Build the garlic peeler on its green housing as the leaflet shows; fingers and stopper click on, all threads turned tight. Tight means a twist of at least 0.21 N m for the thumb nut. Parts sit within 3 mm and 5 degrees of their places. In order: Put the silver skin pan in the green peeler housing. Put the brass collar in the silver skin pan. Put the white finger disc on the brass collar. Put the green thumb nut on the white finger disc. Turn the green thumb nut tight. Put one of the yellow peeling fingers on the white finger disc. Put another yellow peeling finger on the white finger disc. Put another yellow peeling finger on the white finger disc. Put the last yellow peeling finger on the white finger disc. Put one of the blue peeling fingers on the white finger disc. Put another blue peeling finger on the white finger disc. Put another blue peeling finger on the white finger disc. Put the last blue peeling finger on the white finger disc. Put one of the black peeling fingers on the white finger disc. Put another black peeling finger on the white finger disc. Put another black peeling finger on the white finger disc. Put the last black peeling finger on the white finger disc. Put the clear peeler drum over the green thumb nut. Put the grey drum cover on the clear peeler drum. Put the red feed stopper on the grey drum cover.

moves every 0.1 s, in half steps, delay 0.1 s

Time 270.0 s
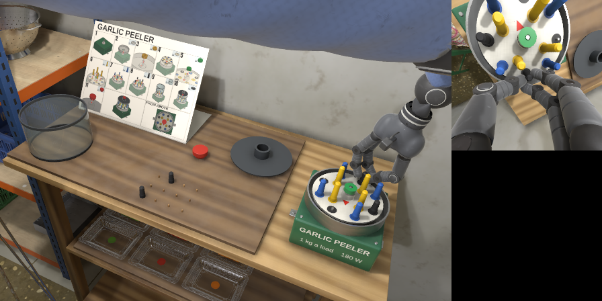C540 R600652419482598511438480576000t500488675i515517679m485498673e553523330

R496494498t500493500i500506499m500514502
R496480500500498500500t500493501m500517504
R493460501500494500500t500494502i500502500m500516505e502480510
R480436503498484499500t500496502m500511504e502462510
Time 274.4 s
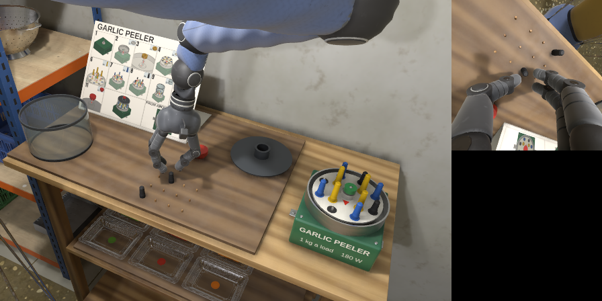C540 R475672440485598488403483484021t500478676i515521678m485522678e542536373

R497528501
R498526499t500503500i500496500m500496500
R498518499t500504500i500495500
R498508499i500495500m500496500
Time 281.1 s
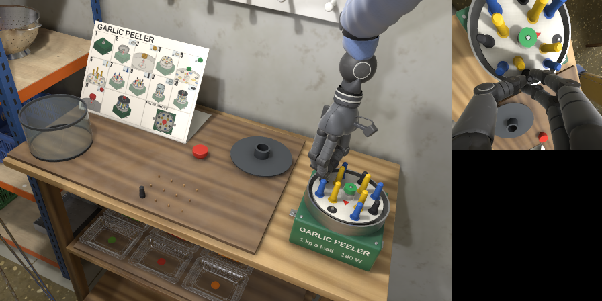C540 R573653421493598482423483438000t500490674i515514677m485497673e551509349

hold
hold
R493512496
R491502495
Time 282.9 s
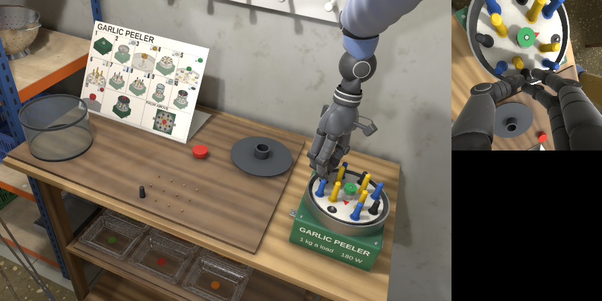C540 R572652421493598482424483438002t500485674i515518678m485500673e551509348

R475450500500496500500t500490502i500502500m500516504
R450450501500492500500t500498502m500509503
R421474503500492500500m500505502
R399502503499492502500e499500506
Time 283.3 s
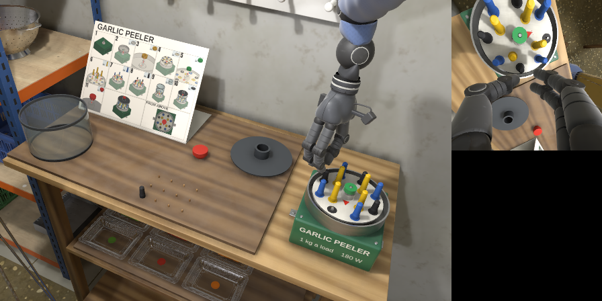C540 R568643420493598482425483436023t500475676i515521678m485518677e552503345

R393518502499492502500t500501500
R392520504500492500500m500501500
R392522504500492500500
R393520502499492502500
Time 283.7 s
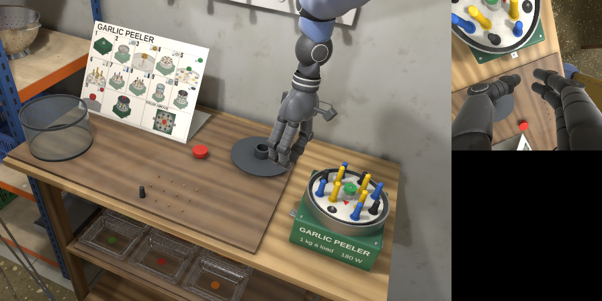C540 R546646421495598481429483431022t500477677i515521678m485521678e551504345

R393518502499492502500
R392520504500492500500
R392520504502492501500e495520536
R392520504501492503500
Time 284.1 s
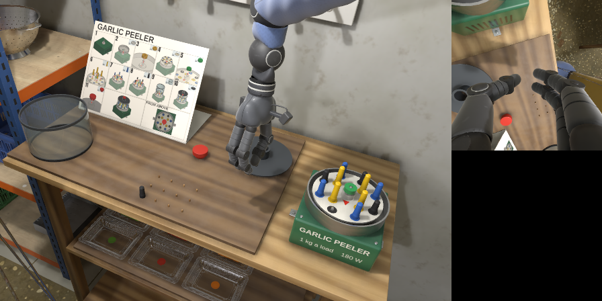C540 R523651422496598481434483427022t500477677i515521678m485521678e551509351

R392520504499492502500
R393520502500492500500
R393518502502492501500
R393520502501492503500e481532553
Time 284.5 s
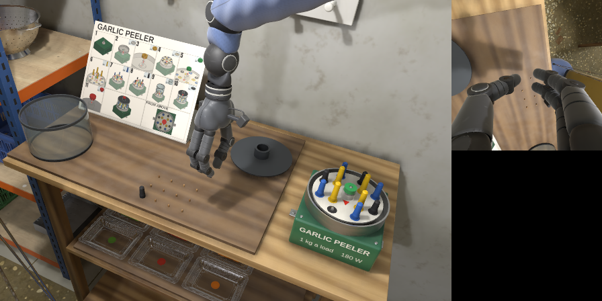C540 R500656423498598481438483423022t500477677i515521678m485521678e548514361

R394520503500492500500e475532564
R392520504500492500500e475532564
R392522504499492502500
R396522504500492500500
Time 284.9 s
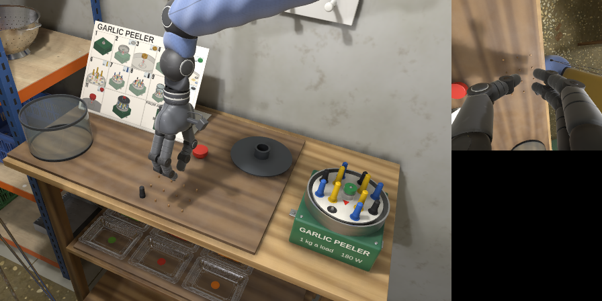C540 R477661423499598481443484419022t500477677i515521678m485521678e543520375

R410528502500492500500
R429536501502492501500
R458536498
R485528499500498500500
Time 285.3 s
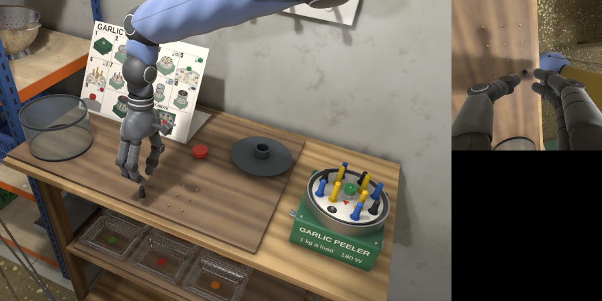C540 R458667424500598481448484416022t500477677i515521678m485521678e535530389

R496514500
hold
hold
hold
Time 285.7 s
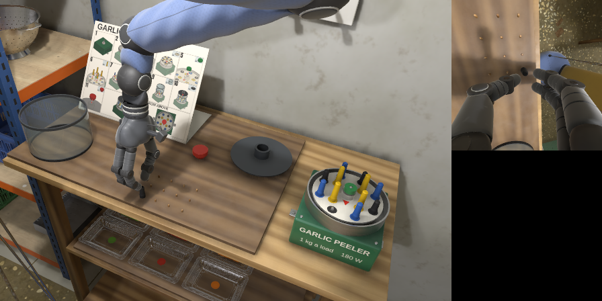C540 R456671424500598481449483416022t500477677i515521678m485521678e534533390

hold
R497512501
R497524501
R497530501
R499528502t500505500i500496500m500496500
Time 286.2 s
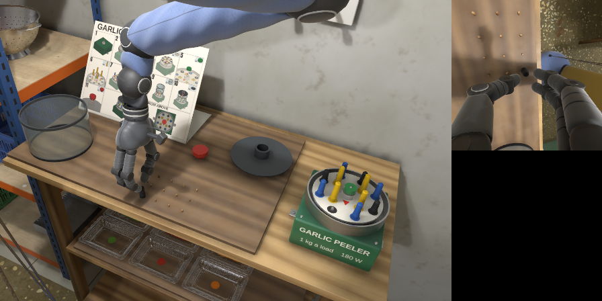C540 R456674424500598481449483416022t500477677i515521678m485521678e534535390

R498518499t500506500i500495500m500495500e498508499
R498506499t500506500i500495500m500495500
R497500501t500506500i500495500m500495500
Rt500506500i500495500m500495500
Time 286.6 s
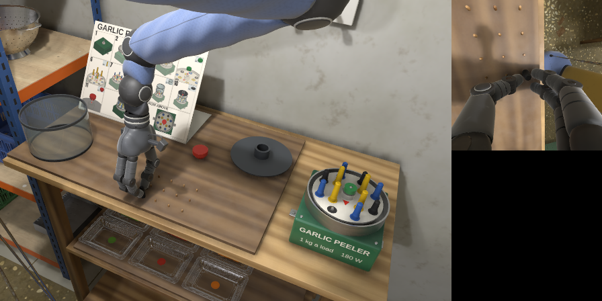C540 R456679424500598481449483416013t500482677i515517678m485517678e533538391

Rt500506500i500495500m500495500
Rt500500499i500499500m500495500
Rm500495500
Rt500502499i500497499m500498500
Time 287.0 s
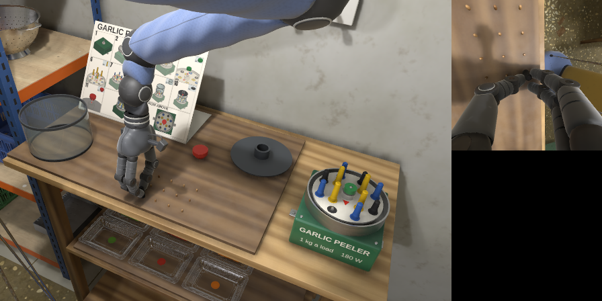C540 R456679424500598481449484416005t500486677i515516679m485512678e533538391

Rt500519492i500485494m500489495
Rt500534482i500474488m500478488
Rt500542472i500464480m500470482
Rt500538473i500462479m500477485
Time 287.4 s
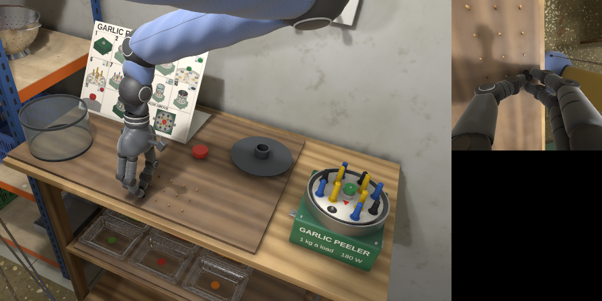C540 R456679424500598481449484416000t500490676i515516679m485502674e533538391

R496496498500498500500t500537474m500480487
R496482498t500537475
R501464498500496500500
R522450493500488500500i500461478
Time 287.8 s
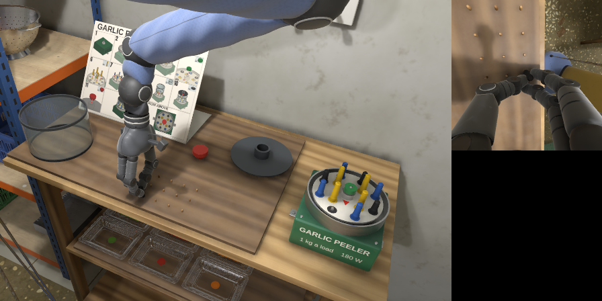C540 R456678424500598481450484415000t500492675i515516679m485499673e533537391

R549446485500480500500
R573452478500476500500
R587462476498476499500e535446442
R595466475498476499500e533446438
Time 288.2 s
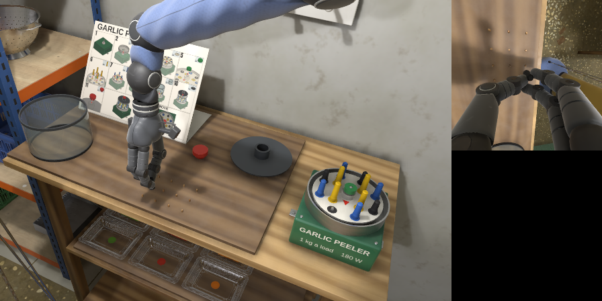C540 R466667421502598482461484409000t500492675i515516679m485499673e539527383

R595466475500476500500e533448429
R594468473500476500500e529452429
R594468473498474499500
R595466475499474497500
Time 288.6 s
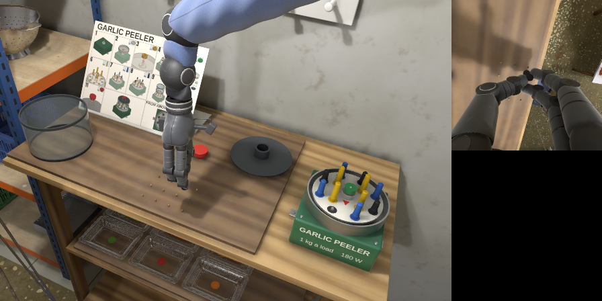C540 R487661416505598482479484404000t500492675i515516679m485499673e546515369

R594466473499476497500
R595466474500476500500
R595466475500476500500e517476416
R594468473499476497500t500536476i500460477e516496411
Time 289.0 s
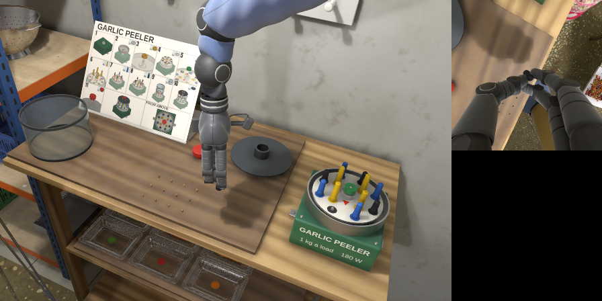C540 R509654410508598484497484401000t500492675i515516679m485499673e550506352

R594466473499474497500
R594468473499474497500
R595464475501476498500
R594466473500476500500
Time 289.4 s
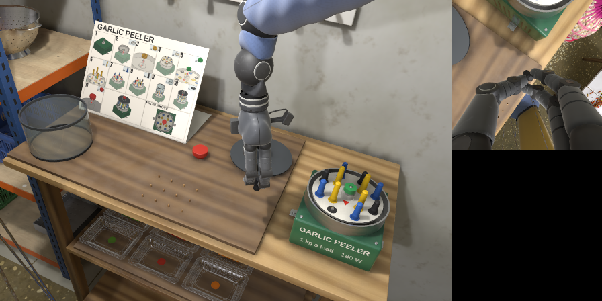C540 R530647404512598485516484403000t500491675i515516679m485499673e553502334

R594466473498474499500e500474441
R593468475499474497500e499492438
R595466475501476498500e498510427
R594468473501476498500
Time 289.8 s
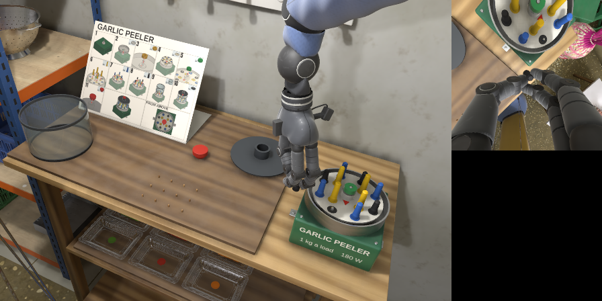C540 R551641398514598488534483408000t500491675i515516679m485499673e553497320

R591474474499476497500
R571490481499478497500
R548508487501480498500e499518477
R522518493501486498500e500536482
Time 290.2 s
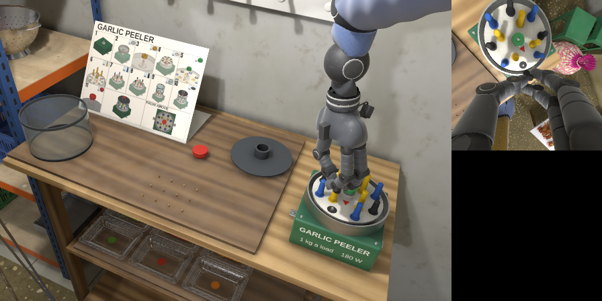C540 R571636393516598490550484415000t500491675i515516679m485499673e552497308

R504518497e501538489
R496512498t500535477
hold
hold
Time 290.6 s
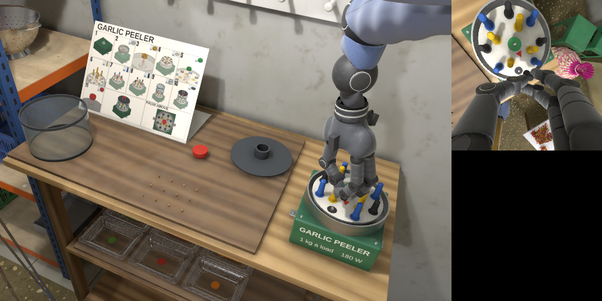C540 R574640392517598492555483418000t500491675i515516679m485499673e552503306

hold
hold
Ri500459476
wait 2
R486510509497500496500
R477524517495500493500
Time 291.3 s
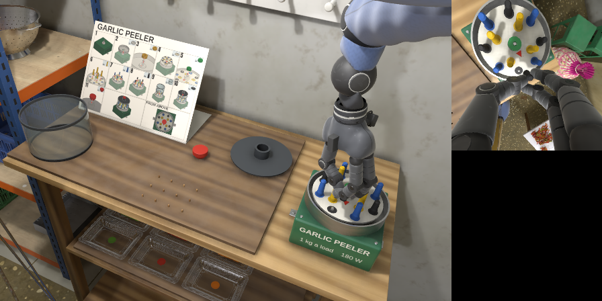C540 R574641392517598492555484418000t500491675i515516679m485499673e552503305

R481536515
R489540508497500496500
R494534499
R494520499
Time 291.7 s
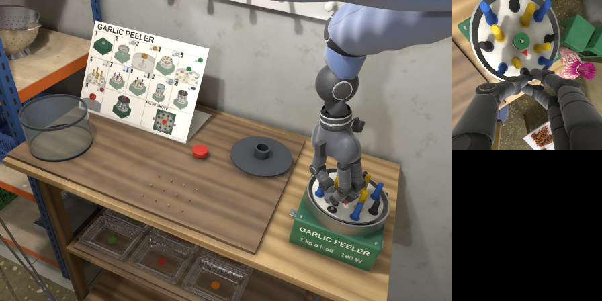C540 R571648395521597489554479419000t500491675i515516679m485499673e553507313

hold
R497498501
R497496501500500500500
hold
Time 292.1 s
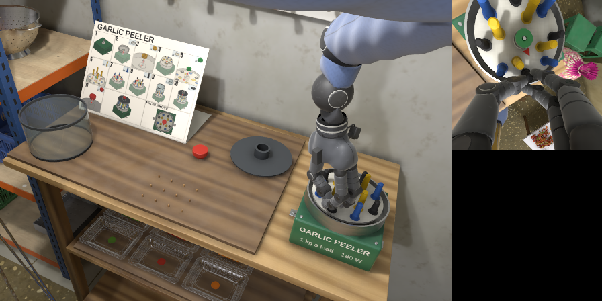C540 R571651394521597489554479419000t500491675i515516679m485499673e553508314

R497500501t500535478i500459475
R500516500
R501532498
R499530497t500537474i500463481
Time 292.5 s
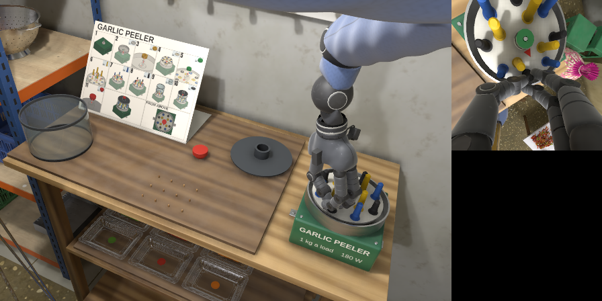C540 R571653395521597489554479419000t500492674i515516678m485499673e553509314

hold
hold
hold
R501514494
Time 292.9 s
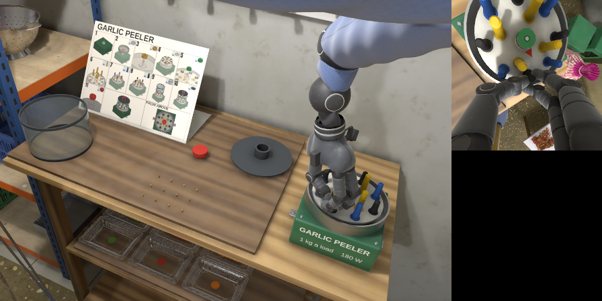C540 R571653395522597489554479419000t500494673i515518678m485500673e553510315

R501504494e501498498
R501496494
R501488494
R500488496
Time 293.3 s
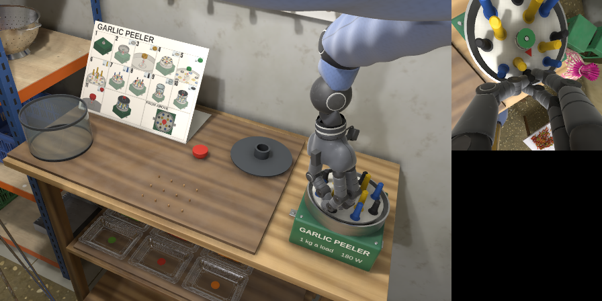C540 R571653395521597489555479419000t500494673i515518679m485500673e553509315

hold
hold
R500492496t500520490i500479492m500490495
R500494496t500501500i500499500m500499500
Rt500499500i500502500m500501500
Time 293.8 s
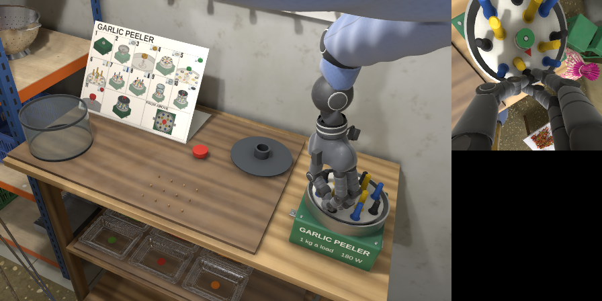C540 R571652395520597489555479419000t500492674i515517680m485500673e553508314

Rt500498499i500503499m500503500
R501498498t500498499i500504499m500504500
R500496500t500492500i500507499m500513502
R498482499t500489501i500503499m500516503
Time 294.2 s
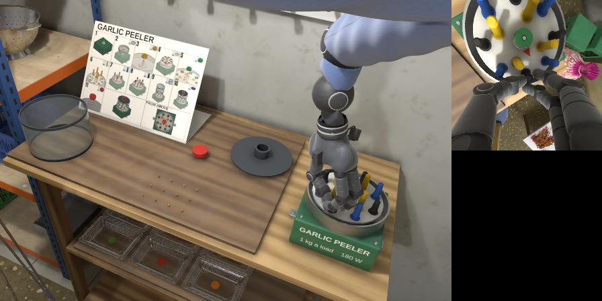C540 R571652394521597489554479419001t500488674i515521679m485502673e553508314

R497464501t500488502i500500499m500515504
R496442500t500494501m500510503
R496430500t500498501m500506502
R496438500
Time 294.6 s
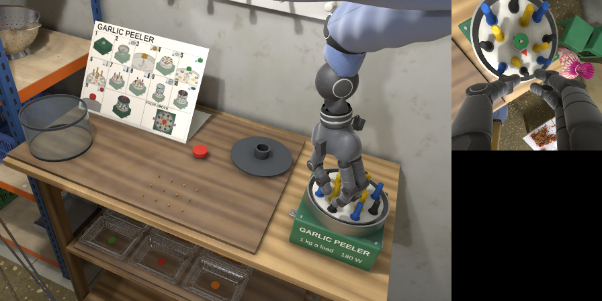C540 R571643394521597489554479419022t500477676i515523678m485519677e553505312

R497454501i500499500m500502501
R497476501e500488504
hold
R497496501
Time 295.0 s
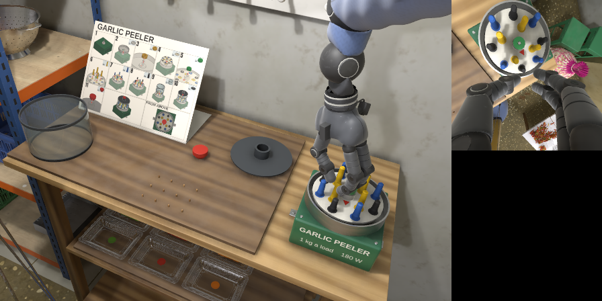C540 R571636394521597489554479419022t500477676i515522678m485521678e552500309

hold
Ri500501500m500501500
Rt500486504i500515503m500515503
Rt500453504i500547503m500547503
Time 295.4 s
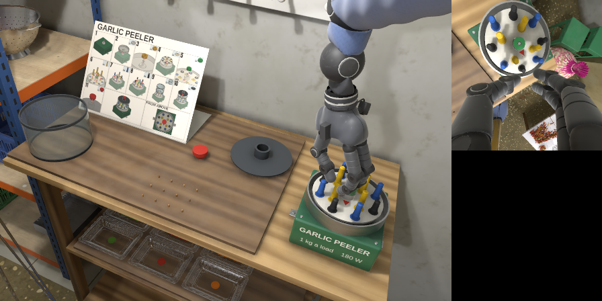C540 R571636394521597489554479419023t500477677i515522678m485522678e552500310

Rt500424492i500569496m500569496
Rt500422478i500576482m500576482
Rt500447477i500557477m500557477
Rt500473483
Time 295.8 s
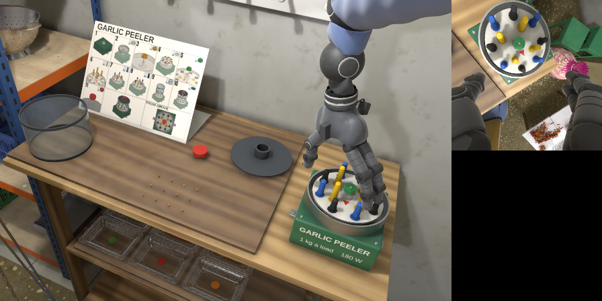C540 R571636394521597489554479419152t500398668i515597673m485596673e552500310

Rt500491493i500514491m500514491
Rt500495496
hold
hold
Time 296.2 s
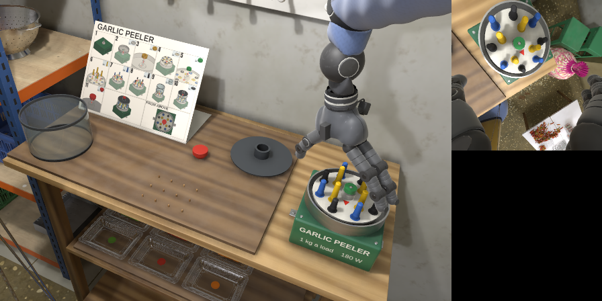C540 R571636394521597489554479419152t500381657i515619660m485618660e552500310

R489484503t500505505i500497502m500497502
R475472509501502503500t500507506i500494503m500494503
R446476521501504503500
R421488533501504503500i500495503m500495503
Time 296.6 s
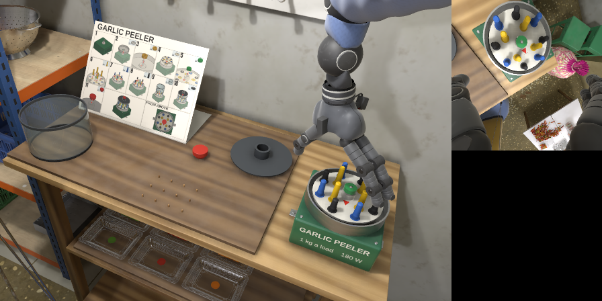C540 R568633396519597489554480418152t500386662i515615662m485614662e552499310

R406498541501504503500t500504503i500499501m500499501
R400504544503504504500t500501500i500498501m500498501e502506556
R398506543
R398504543503502504500t500499499
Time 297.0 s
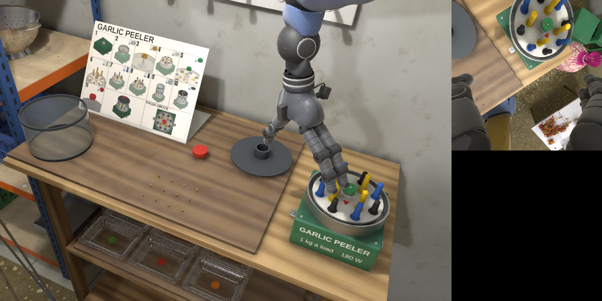C540 R548633404518598490552482416152t500389664i515612664m485611664e553499319

R396506542502504505500
R396506542502504505500e498512564
R396506542503504504500e494504576
R398506543503504504500e489484585
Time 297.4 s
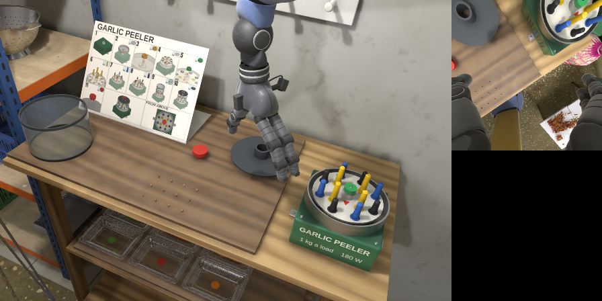C540 R526635414515598491550484415152t500388663i515611664m485610664e553501334

R398506543502504505500e485486587
R398506543e485504585
R396504542503504504500e484518577
R397508540503504504500e481520578
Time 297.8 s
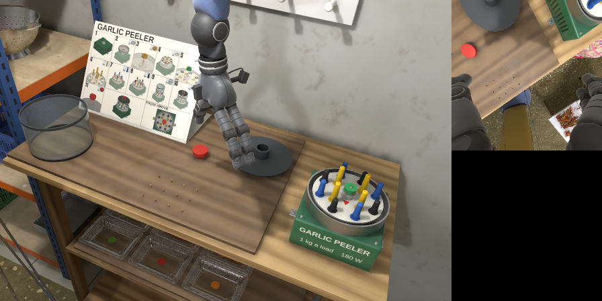C540 R504636424513599492548486413152t500388663i515611664m485610664e550499354

R399508541503504504500
R398506543503504504500
R396508542502504505500
R396506542
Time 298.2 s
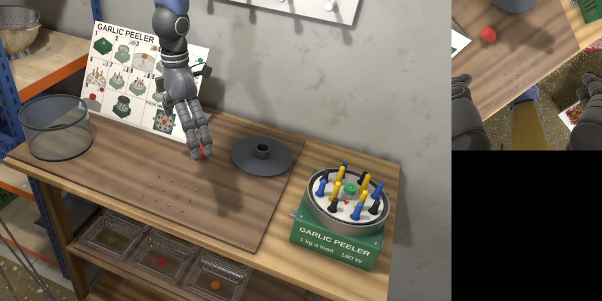C540 R482639433510599493545489411152t500388663i515611664m485610664e544504373

R399506541503502504500
R399506541503504504500
R398506543503504504500
R398506543503504504500
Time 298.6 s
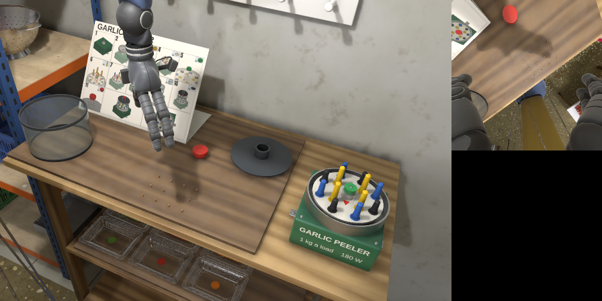C540 R460641442508599494543491410152t500388663i515611664m485610664e535510392

R396506542503504504500
R399506541503504504500e432468593
R399506541504504502500
R396504542504502502500
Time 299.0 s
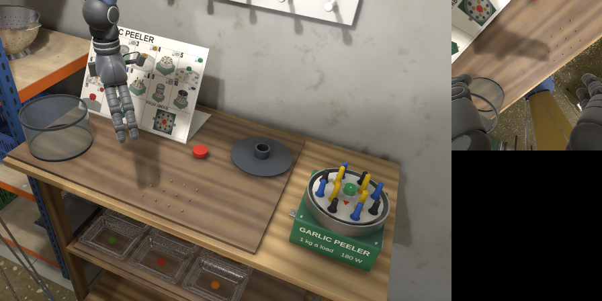C540 R439643452506600495540493409152t500388663i515611664m485610664e522511412

R397506540504502505500
R401508541504504505500
R399508541503504504500
R398506543503504504500e429522557
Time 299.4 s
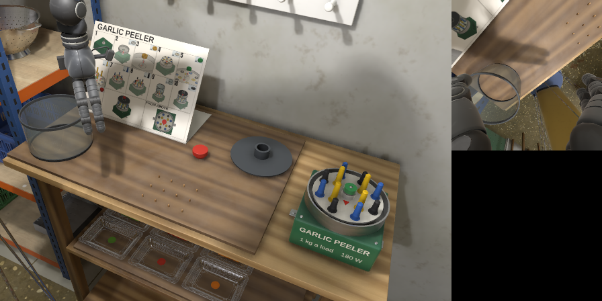C540 R417644461503600497538496407152t500388663i515611664m485610664e507514427

R398508543503504504500e429520553
R399510541504504502500
R409516535504504502500
R426524529503502504500
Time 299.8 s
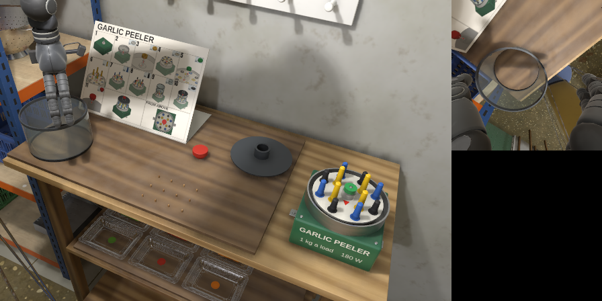C540 R395647470502600498535498406152t500388663i515611664m485610664e490519441

R455530517503502504500
R483528507504502502500
R496516500
hold
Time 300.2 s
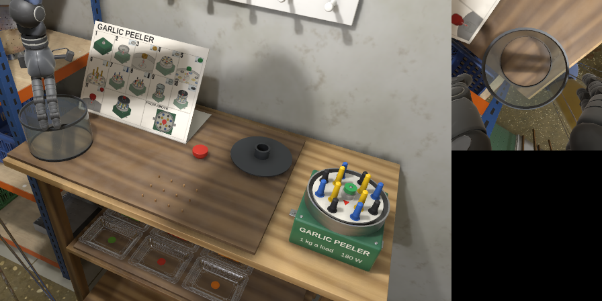C540 R387653474500600499533499406152t500388663i515611664m485610664e481526445

hold
hold
hold
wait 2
R501500498
